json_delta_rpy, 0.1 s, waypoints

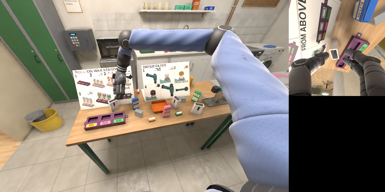R 696 102 139, -12 33 -94, -94 -35 0, 45, tips 0 -35 177, 15 33 178, -15 33 178. Base. Head -8 39. Camera 142 -16 560, 77 -11 -63, -15 -99 0

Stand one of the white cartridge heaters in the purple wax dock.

{"arm": {"position": {"x": 7.0, "y": 15.1, "z": 1.8}, "rotation": {"roll": 0.0, "pitch": 0.2, "yaw": 11.1}, "thumb": {"thumb_x": 0.0, "thumb_y": -0.1, "thumb_z": 0.0}, "index": {"index_x": 0.0, "index_y": -0.7, "index_z": 0.1}, "middle": {"middle_x": 0.0, "middle_y": -0.6, "middle_z": -0.5}}, "base": {"forward": -0.2, "left": 0.2, "turn_left": 0.0}, "head": {"pan": 0.4, "tilt": 0.0}}
